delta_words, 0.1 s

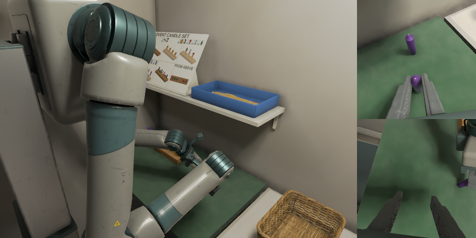R 65 609 648, -18 86 47, 72 -21 66, 59. L 130 637 827, 57 79 24, 39 0 -92, 21. Base. Camera 705, 0 41 91, 100 0 0

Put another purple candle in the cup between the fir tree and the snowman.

R right 0 L left 5 up 19 away 3 tipaway 0 close 6 B500500500
